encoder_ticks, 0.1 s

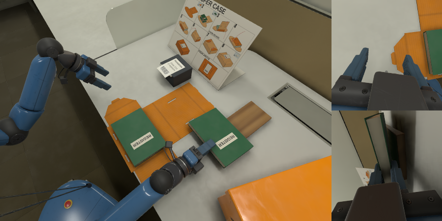R joints 21 -1 97 -6 -13 96, 610 -425 795, 92 -38 -13, -12 5 -99, 20. L joints -7 26 103 19 -100 -27, 629 76 864, 40 -37 -84, -68 -74 0, 73. Torso joints 527. Base. Camera 335 -422 1416, 44 30 -85, 51 -86 -3
2288,2032,3155,1981,1899,3139,20,1968,2342,3221,2263,908,1735,73,527,0,0,2048

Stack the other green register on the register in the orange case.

2290,2030,3159,1987,1904,3133,0,1968,2341,3222,2263,907,1735,73,527,0,0,2048
